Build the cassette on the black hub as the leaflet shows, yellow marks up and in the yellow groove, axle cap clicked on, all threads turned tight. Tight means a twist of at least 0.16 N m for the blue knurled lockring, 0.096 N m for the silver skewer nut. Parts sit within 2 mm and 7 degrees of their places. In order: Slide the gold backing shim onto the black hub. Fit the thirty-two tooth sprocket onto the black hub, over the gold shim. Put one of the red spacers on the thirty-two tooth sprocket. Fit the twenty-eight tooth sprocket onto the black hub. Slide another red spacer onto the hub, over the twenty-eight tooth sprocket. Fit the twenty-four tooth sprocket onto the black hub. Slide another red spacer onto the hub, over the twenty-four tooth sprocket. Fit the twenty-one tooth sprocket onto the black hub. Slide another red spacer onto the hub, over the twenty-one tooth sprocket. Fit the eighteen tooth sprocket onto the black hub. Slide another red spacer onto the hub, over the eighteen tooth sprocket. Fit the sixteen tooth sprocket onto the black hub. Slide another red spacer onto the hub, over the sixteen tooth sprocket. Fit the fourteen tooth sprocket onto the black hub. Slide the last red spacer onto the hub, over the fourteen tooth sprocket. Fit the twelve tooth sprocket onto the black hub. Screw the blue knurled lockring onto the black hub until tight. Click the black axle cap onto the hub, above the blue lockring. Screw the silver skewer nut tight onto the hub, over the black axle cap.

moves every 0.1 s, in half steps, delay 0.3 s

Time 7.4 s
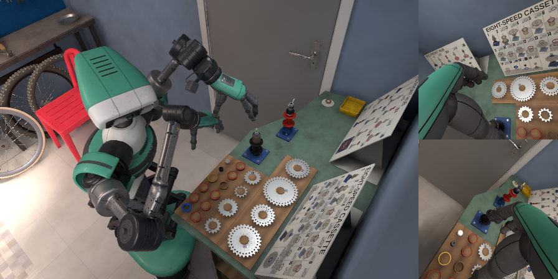C548 R477680416500600500561500579096t515488623i522605624m505606625r487577620l474588608e437673328 L504649407500600500402500520096t515512623i521394624m504394625r487393622l472396602e464638487

Rr501500497
R500504500500502500500t500503501i501493501m500496500r501501495l500501496 L501502506
R500518500500510500500t500509501i501487501m500491500 L508512524496502501500
R500536500500520500500t500511501i500486501m500488500 L518522548491506503500
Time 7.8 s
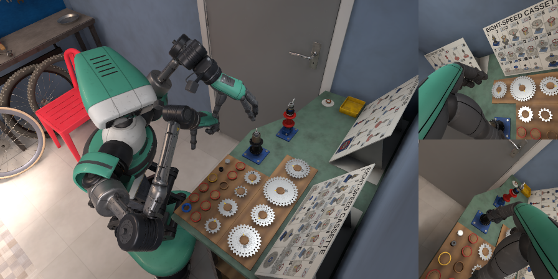C548 R477680416500600500561500579096t515488623i523606624m506606625r489540572l479538565e437673328 L504649407500600500402500520096t515512623i521394624m504394625r487393622l472396602e464638487

R502554502500530498500t500512500i500488500m500488500 L529534572489508504500
R504566503500536498500t500512500i500489500m500488500 L536540587487508506500
R502574502500538500500t500513500i500496500m500488500 L537544593485510506500e510552609
R502576500500540500500t500507500i500496500m500495500 L537546593485510506500e500556608
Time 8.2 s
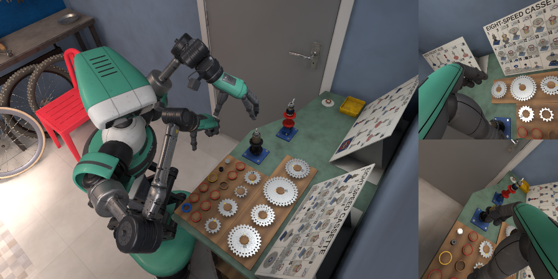C548 R477683415500600500567500574085t515496624i524593626m506598625r491540567l479539560e436674327 L506651411500600498402500522096t515512623i521394624m504394625r487393622l472396602e466640493

R500574500500540498500t500505500i500497500m500495500 L537546593485510506500e496560599
R500570500500540498500t500504500l500500499 L539546594485510506500e491564592
R500566502500540500500t500499500i500499500m500499500 L537546595485510506500e481564586
R500564502500540500500t500503500i500498500m500498500 L537548595487510506500e477562575
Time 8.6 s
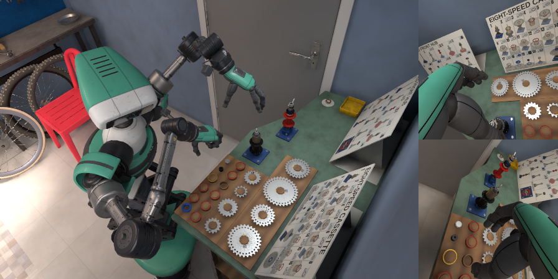C548 R478696416500600500582500557061t515509624i524585626m506585625r491540566l479539560e434677325 L513659427496599489404499528096t515512623i521394624m504394625r487393622l472396602e469651515

R500562500500540498500t499500500i500499500m501499500 L539546594487510506500e473558566
R500562500500540498500t500501500 L539546594485510506500
R500566500500540500500i500501500 L539546594485510506500
R498568502500538500500e532516530 L537546593485510504500
